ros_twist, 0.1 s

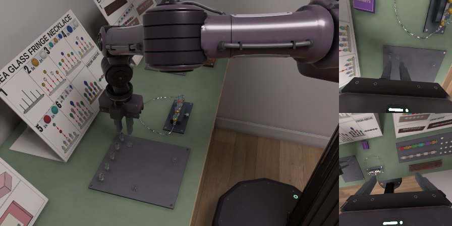R 539 -165 360, 0 0 -100, 0 -100 0, 110. L 542 214 74, 0 0 -100, -100 -9 0, 21. Camera 206 757 724, 25 -68 -68, -94 -35 1

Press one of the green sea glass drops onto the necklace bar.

right_twist: {linear: {x: 0.000, y: 0.000, z: 0.000}, angular: {x: 0.00, y: 0.00, z: 0.00}}
right_gripper: {position: 0.110}
left_twist: {linear: {x: 0.043, y: 0.078, z: -0.060}, angular: {x: 0.00, y: 0.00, z: 0.00}}
left_gripper: {position: 0.021}
